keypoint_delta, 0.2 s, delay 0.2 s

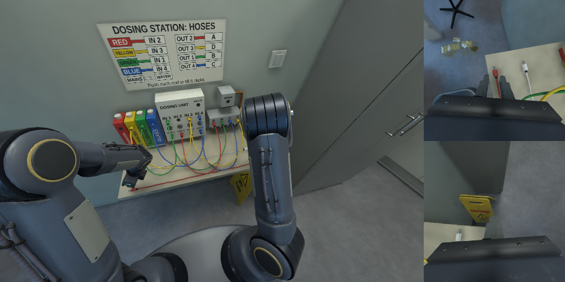R 304 615 482, 46 86 20, 40 0 -92, 0. L -370 601 304, -50 87 1, 3 1 100, 24. Base. Camera 707, 0 73 68, 100 0 0

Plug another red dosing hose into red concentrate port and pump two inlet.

R459554503502499508509500460 L484549517493500474512500475 B500500500
